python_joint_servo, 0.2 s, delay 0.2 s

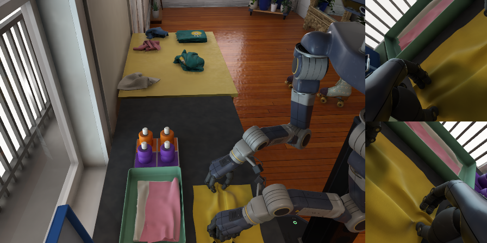R joints -82 9 45 104 -23 -76 25, 410 12 15, 1 0 -100, 99 16 1, 22, tips 15 30 123, 23 68 125, 6 68 125, -10 40 65, -22 40 58. L joints 15 -7 -8 116 9 -72 -15, 419 201 16, 4 -1 -100, -99 14 -4, 41, tips 15 -20 124, 24 -77 125, 6 -76 125, -10 -40 66, -21 -39 59. Torso joints 555. Base. Camera 579 713 848, -4 -80 -60, -100 5 0
right.servo_j([-1.438, 0.158, 0.794, 1.818, -0.404, -1.329, 0.433])
right.gripper.move(0.022)
right.move_thumb(0.015, 0.030, 0.123)
right.move_index(0.023, 0.068, 0.125)
right.move_middle(0.006, 0.068, 0.125)
right.move_ring(-0.010, 0.040, 0.065)
right.move_little(-0.022, 0.040, 0.058)
left.servo_j([0.257, -0.115, -0.142, 2.023, 0.157, -1.248, -0.260])
left.gripper.move(0.041)
left.move_thumb(0.015, -0.020, 0.124)
left.move_index(0.024, -0.077, 0.125)
left.move_middle(0.006, -0.076, 0.125)
left.move_ring(-0.010, -0.040, 0.066)
left.move_little(-0.021, -0.039, 0.059)
torso.move(0.555)
base.move(0.000, 0.000, 0.000)

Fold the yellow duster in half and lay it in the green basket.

right.servo_j([-1.438, 0.157, 0.794, 1.817, -0.403, -1.328, 0.435])
right.gripper.move(0.024)
right.move_thumb(0.015, 0.028, 0.123)
right.move_index(0.023, 0.067, 0.125)
right.move_little(-0.021, 0.040, 0.058)
left.servo_j([0.256, -0.114, -0.141, 2.027, 0.155, -1.261, -0.259])
left.gripper.move(0.038)
left.move_thumb(0.016, -0.025, 0.124)
left.move_index(0.024, -0.077, 0.126)
left.move_middle(0.006, -0.077, 0.125)
